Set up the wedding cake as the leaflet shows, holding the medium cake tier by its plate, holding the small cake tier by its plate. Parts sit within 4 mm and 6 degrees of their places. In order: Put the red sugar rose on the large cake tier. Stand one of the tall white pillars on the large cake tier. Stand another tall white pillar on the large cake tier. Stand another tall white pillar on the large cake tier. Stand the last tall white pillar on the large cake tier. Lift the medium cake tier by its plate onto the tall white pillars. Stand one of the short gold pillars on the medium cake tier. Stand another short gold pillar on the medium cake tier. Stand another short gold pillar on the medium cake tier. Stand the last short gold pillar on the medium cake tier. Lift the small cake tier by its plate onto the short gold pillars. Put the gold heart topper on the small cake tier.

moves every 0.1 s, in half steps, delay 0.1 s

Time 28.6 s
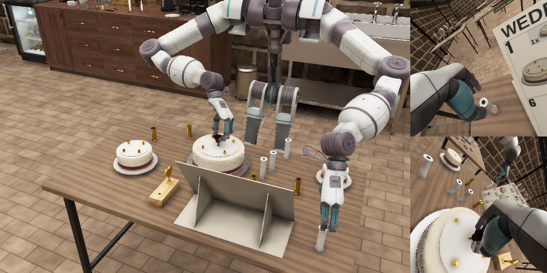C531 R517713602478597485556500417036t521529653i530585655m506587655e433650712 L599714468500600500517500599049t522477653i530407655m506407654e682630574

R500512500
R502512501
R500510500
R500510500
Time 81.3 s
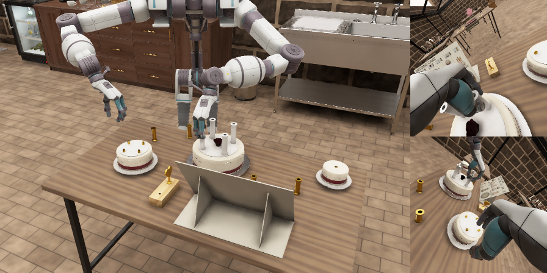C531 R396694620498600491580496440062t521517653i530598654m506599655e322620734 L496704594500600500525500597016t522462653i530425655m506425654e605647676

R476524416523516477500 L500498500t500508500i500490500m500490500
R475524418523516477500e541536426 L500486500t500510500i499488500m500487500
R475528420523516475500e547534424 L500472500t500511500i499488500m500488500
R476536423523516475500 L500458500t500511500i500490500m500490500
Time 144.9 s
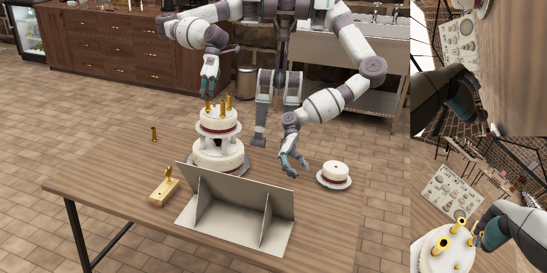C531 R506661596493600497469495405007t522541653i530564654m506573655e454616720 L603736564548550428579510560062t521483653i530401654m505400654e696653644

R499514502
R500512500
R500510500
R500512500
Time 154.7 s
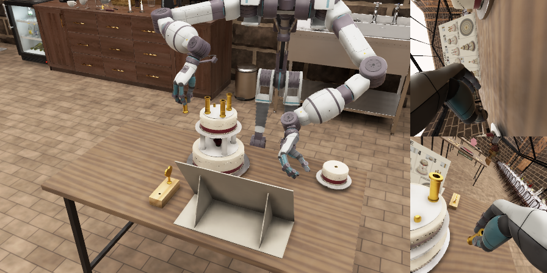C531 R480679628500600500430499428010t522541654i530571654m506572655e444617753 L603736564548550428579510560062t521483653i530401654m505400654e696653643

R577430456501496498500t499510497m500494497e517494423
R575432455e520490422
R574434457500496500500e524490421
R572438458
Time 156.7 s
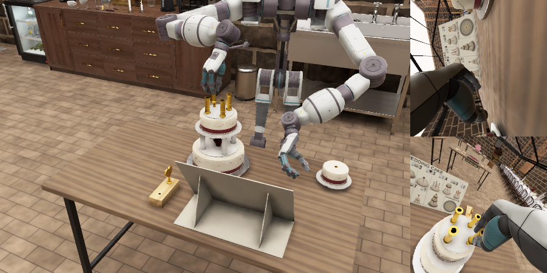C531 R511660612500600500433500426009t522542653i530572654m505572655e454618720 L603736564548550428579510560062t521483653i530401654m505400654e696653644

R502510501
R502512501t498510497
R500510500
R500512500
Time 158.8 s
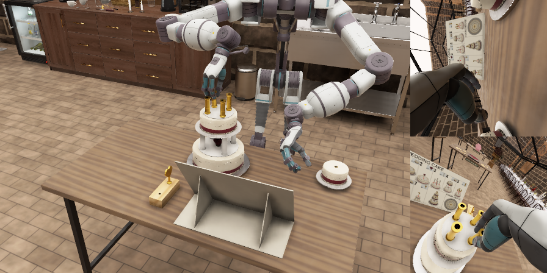C531 R512666612500600500433500426012t522540654i530572654m505573655e455620720 L604725564544560434577513563062t521483653i530401654m506400654e701649643

Ri500501500m500501500 L532394492526494530500e574434505
Rt500496500i500504500m500504500 L539396490526494530500e573434511
R500498500t500492499i500510500m501510499 L544398488526494530500e574434515
R500486500t500489499i500513500m501513499 L547398485526494530500e572434519
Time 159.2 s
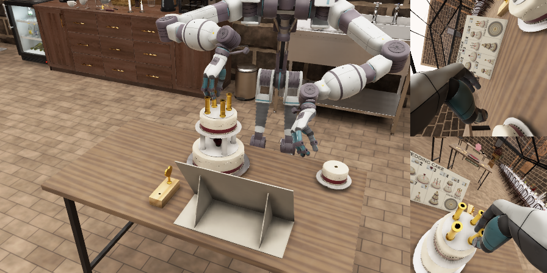C531 R512666612500600500433500426017t521538654i530575654m505576655e455620720 L610705563532579448572516568062t521483653i530401654m506400654e716635644

R502474501t500489499i500513500m500512499 L551402487526494530500e571438523
R503458499t500490500i500511500m500510500 L563408485526494530500e572440530
R505448498t500490500i500511500m500510500 L577418482526492530500e573444539
R520434493t500489500i500511500m500511500 L591438479526492530500e574454546
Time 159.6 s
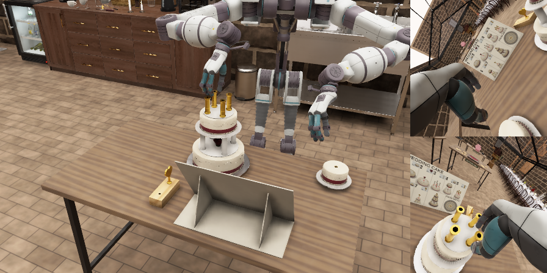C531 R512659612500600499433500426044t521525653i530590654m506590654e455618720 L621686560515592464565518574062t521483653i530401654m506400654e730623648

R541426485t500493500i500507500 L600458479526494532500e572462550
R569444475499498497500m500504500 L610480476526494532500e567472552
R590466466497496492500 L613494473526494530500
R600496463494494489500 L613504473526494530500
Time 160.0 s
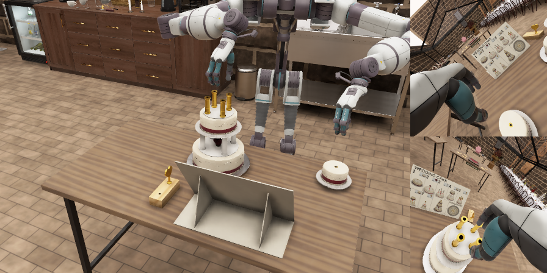C531 R522647608502600499433500426062t521517653i530599654m506599654e458614712 L640678557496598482558517580062t521483653i530401654m506400654e745614658

R598518463493494486500e539522447 L607518477526494530500
R594536466491492485500e536530456 L595542481526494532500
R592544467489492485500e534536464 L576564484526494532500
R588558470489492485500e534546471 L550592490526492530500
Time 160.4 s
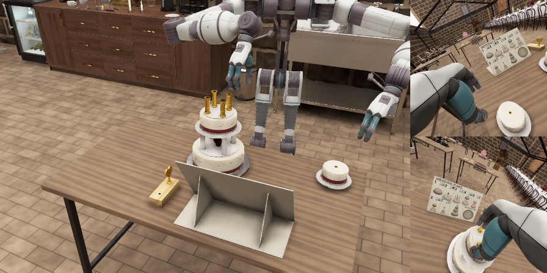C531 R543650601511599493437502422062t521517653i530599654m506599654e466618700 L660683553474597499551514585062t521483653i530401654m506400654e753614666

R585560468490492483500e534548475 L520602493524494530500
R583564467490492483500e535550478 L505610498524494530500
R582568469490494483500e536554480 L501612498524494530500
R582564469489494485500e538554481 L501610498524494530500
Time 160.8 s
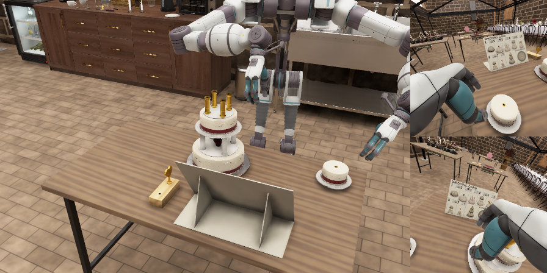C531 R561663594523597488442504419062t521517653i530599654m506599654e474628694 L664704553454588515545508589062t521483653i530401654m506400654e749627666

R583564472489492485500e539556484 L498610499524494530500
R583568472489492485500e539556484 L499608502522494526500
R582568469487494484500e542556487 L497598501518494520500
R582564469488494482500e546556489 L498576499511496511500
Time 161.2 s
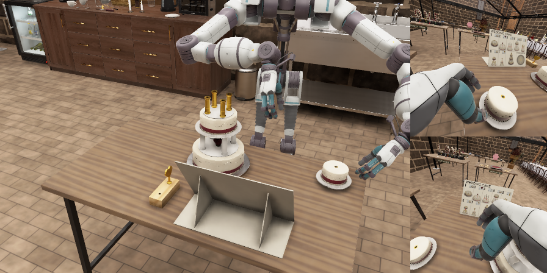C531 R579677587533593483446504416062t521517653i530599654m506599654e482638690 L664726553437573527541502591062t521483653i530401654m506400654e738645663

R582564469490492483500e548556490 L496552498
R581568471489492485500e550558490 L499530502
R581570471489494485500e553560492
R581568471487494484500e554558494
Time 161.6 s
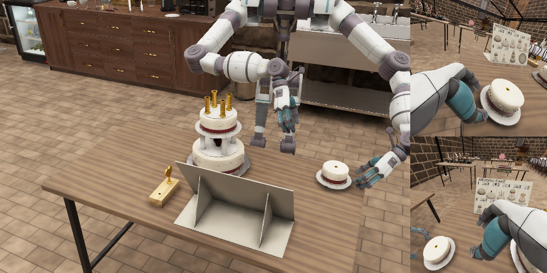C531 R597690581544587479451504413062t521517653i530599654m506599654e493650686 L663736553435570529540500592062t521483653i530401654m506400654e730653661

R580572470487494484500e555556499
R570584473489492485500e554560505
R559590477490492483500e548564514
R542602483490494483500e540566523
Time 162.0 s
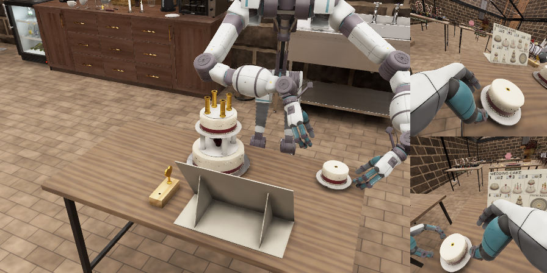C531 R613705574555580476456502410062t521517653i530599654m506599654e504661685 L663736553435570528540500592062t521483653i530401654m506400654e730653661

R529608488489494485500e537566531
R516606492490496487500e532560533
R508598497491496490500e530552532
R503582499e524542525
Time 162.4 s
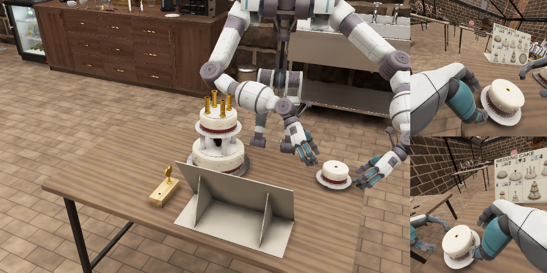C531 R620725572563573473460501408062t521517653i530599654m506599654e512673690 L663735553435570528540500592062t521483653i530401654m506400654e730653661

R501556498e520528515
R499530497e512514507
Re504506506
hold
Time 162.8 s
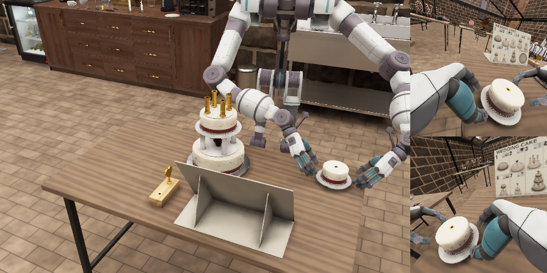C531 R621736572565571473461500408062t521517653i530599654m506599654e516679693 L663736553435570528540500592062t521483653i530401654m506400654e730653661

hold
hold
R500500500
Lt500501500i499498501m500501500
Lt500507501i497490502m500512496
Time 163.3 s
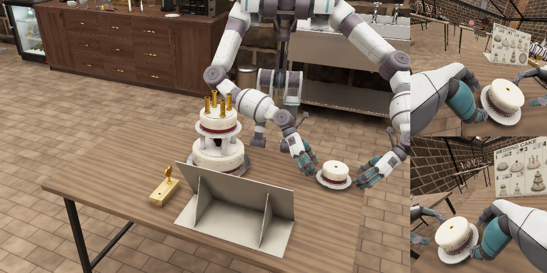C531 R620736572565571472461500408062t521517653i530599654m506599654e516679693 L663736553435570528540500592062t521483653i530401654m506400654e730653661

Lt500518501i495484501m501535475
Lt501522500i493476498m502543451
Lt501523498i494479497m503531447
Li496486497m502512468
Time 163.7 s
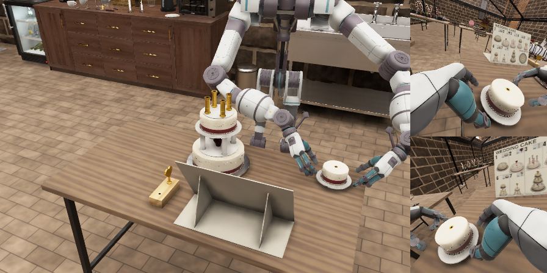C531 R620736572565571472461500408062t521517653i530599654m506599654e516679693 L663736553435570528540500592071t521502654i524380655m507441619e730653661

Lt500508498m501503488
Lm500500494
hold
Ri500501501
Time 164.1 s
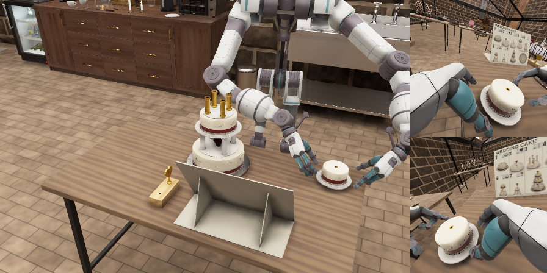C531 R620736572565571472461500408062t521517653i530599654m506599654e516679693 L663736553435570528540500592082t522513652i522375654m508446595e730653661

Rt500494502i499508502m500490497
Rt500484502i496517502m500473481
Rt500476500i493525499m502461459
Rt500478498i493522496m503466445
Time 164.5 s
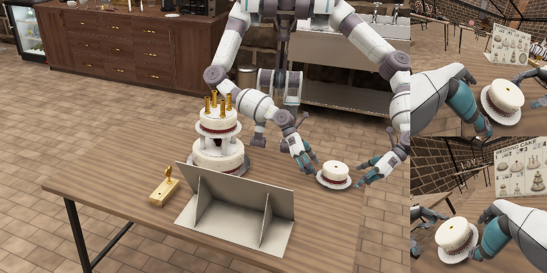C531 R620736572565571472461500408069t521507655i527612657m506580644e516679693 L663736553435570528540500592083t522514652i522375654m508446593e730653661

Rt500484497m502482463
hold
Rm500499493
hold
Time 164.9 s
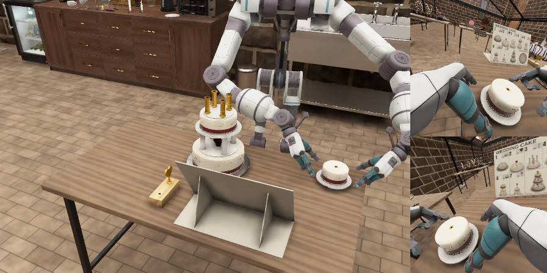C531 R620736572565571472461500408082t521487652i522624654m508554598e516679693 L663736553435570528540500592083t522514652i522375654m508446593e730653661

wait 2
Rm500500499
hold
R505512498 L492510503
R513526495 L482522506
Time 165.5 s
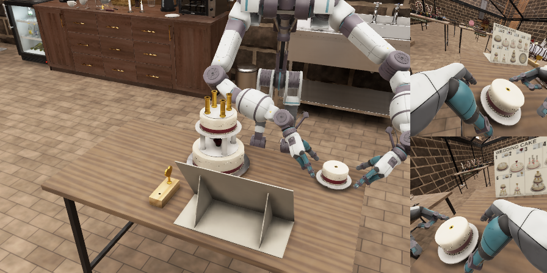C531 R620736572565571472461500408082t521486652i522624654m508554593e516679693 L663736553435570528540500592083t522514652i522375654m508446593e730653661

R523536492 L475534509
R524538490499502497500 L475534509
R521536491 L475522509
R519534495 L479510509
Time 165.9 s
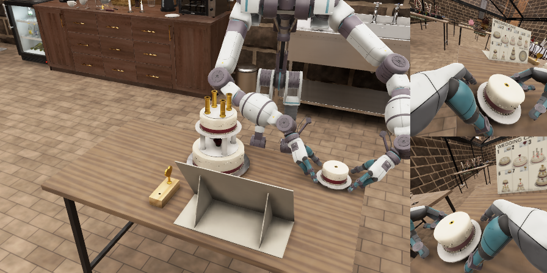C531 R625743570565570472460501408082t521486652i522624654m508554593e522682693 L658742555435570528540500592083t522514652i522375654m508446593e727657661

R511518494 L487498505498500499500
R507512499 L491500505
R503508499
R503506499 L497504501
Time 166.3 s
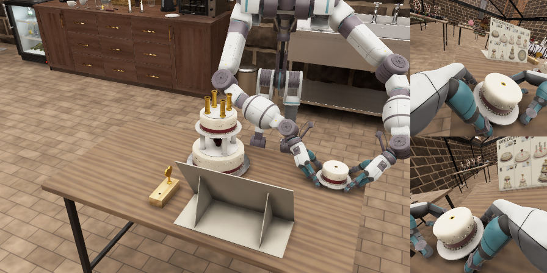C531 R627747569565570472460500408082t521486652i522624654m508554593e528684694 L656743556435571528540500592083t522514652i522375654m508446593e727657662

R503506499 L498502499
L497504501
R503504499i500506498
Ri500507497
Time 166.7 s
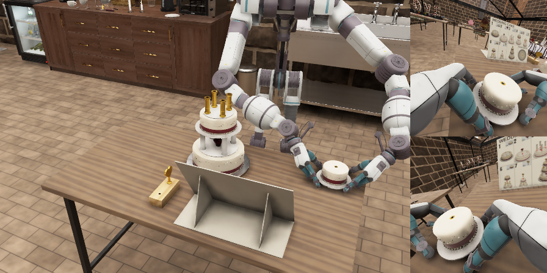C531 R627747569566570472460501408083t523486652i522624654m508554593e528684693 L655743556435571528540500592083t522514652i522375654m508446593e727658662

Ri500508497
Rt498501500i500507497
Ri500508497
Rt498502500
Ri499507497 L498502499
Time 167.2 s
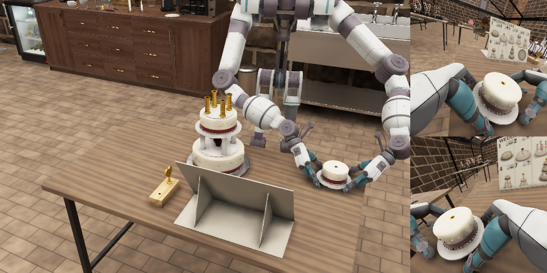C531 R627747569566570472460501408086t522485651i522629653m508554593e528684693 L655743556435571528540500592083t522514652i522375654m508446593e727658662

Rt497502500i499501499 L498504499
Rt497503500i499500500 L500504500
hold
Rt497504500i500502499
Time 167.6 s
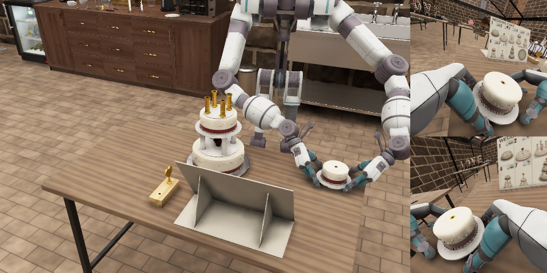C531 R627747569566570472460501408085t522485651i521628653m508554593e528684693 L655744556435571528540500592083t522514652i522375654m508446593e727658662

Rt497505501
Rt497507502
L501502498
hold
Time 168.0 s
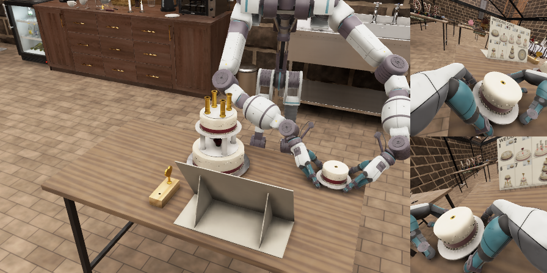C531 R627747569566570473460501408085t522487651i521630652m508554593e528684693 L655744556435571528540500592083t522514652i522375654m508446593e727658662

Rt497506501
R500502500t496505500 L498502499
Rt496504500 L498504499
R499504497
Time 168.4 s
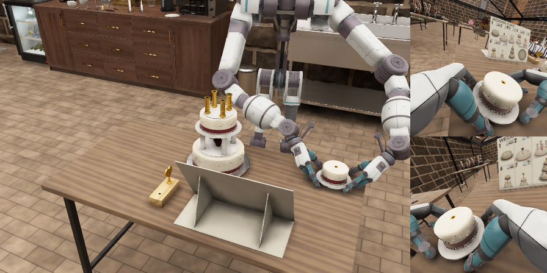C531 R628747569566570473460501408082t522489652i521630652m508554593e528684693 L655744556435571528540500592083t522514652i522375654m508446593e727658662

Rt497503501
hold
hold
Rt496503500
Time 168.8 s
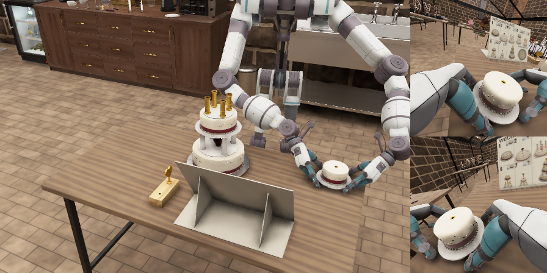C531 R627747569566570472460501408083t522489652i521630652m508554593e528684693 L655744556435571528540500592083t522514652i522375654m508446593e726659662

hold
L500502500
R500504500
L501504498
hold
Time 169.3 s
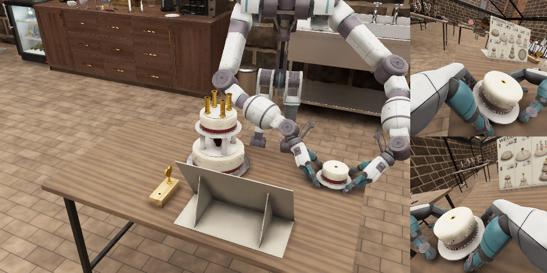C531 R628747569566570472460501408082t522490652i521630652m508554593e528684693 L655745556435571528540500592083t522514652i522374654m508446593e726659662

hold
hold
R501504498t498509502i500490502 L497500501t500492502i500503501
R503504497t499510502i500487503 L495500502t500488502i500507501
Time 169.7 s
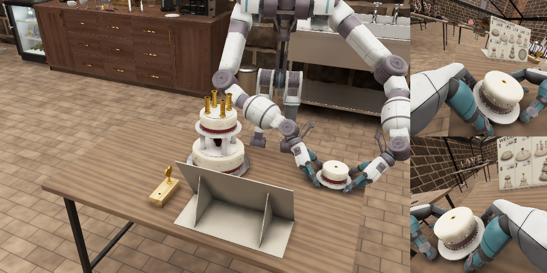C531 R628747569566570472460501408082t522490652i521630652m508554593e528684693 L655745556435571528540501592083t522514652i522374654m508446593e726659662

R509504495i500489502 L492502503t500486501i500510500
R510506496i500492501 L490502504t500493500i500507500
R514506497t499501500i500498500 L488502504t500498501i500501501m500500499
R517506496t500505501i501495501m500500498 L487502505t501495502i501504502m500501496
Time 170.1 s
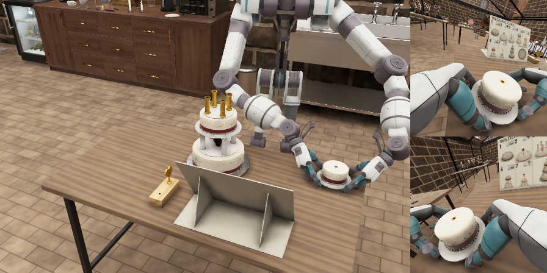C531 R628746568565570472460501408072t522494653i521620654m508554593e529684693 L654745557435571528540500592072t520505652i520380654m508446593e726659662

R519504495t501508502i501493502m500499496 L484504506
R522504494t501509502i501492502 L484506506t503492502i502509502m500500496
R522504494m500500496 L482506508i502508502m501500496
R519504495t502510502m500500496
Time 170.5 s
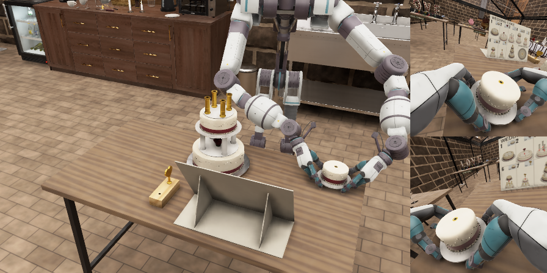C531 R629746567565570472460501408073t519493653i520620654m508553589e530684692 L653745557435571528540500592073t519506653i519378654m508446588e727659662

R517504496 Lt505492501m500500496
Rm500500496 L485506505
Lm500500496
Rm500500496
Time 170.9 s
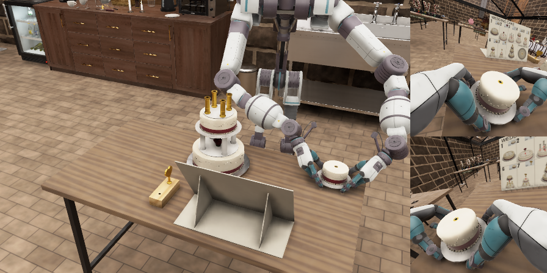C531 R630746567565571473460501408073t519493653i519620654m508554585e531684691 L652745558436571528540500592073t519506653i519378655m509446584e727659662

Lm500500496
R514498497m500500496 L488500504
R509484499 L490486502
R504464502 L488466502m500498498
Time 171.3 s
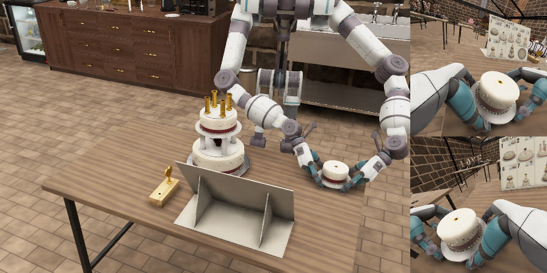C531 R630746567565571473460501408073t518494653i519620654m509554580e531684691 L652744558436571528540500592072t518505653i519379655m509446580e727659663

R497440503t504508502m500502499 L483442504
R488424508e462474493 L475428509
R476420512e448468494 L463424515
R464420513500500500500e442470500 L450422516502502501500
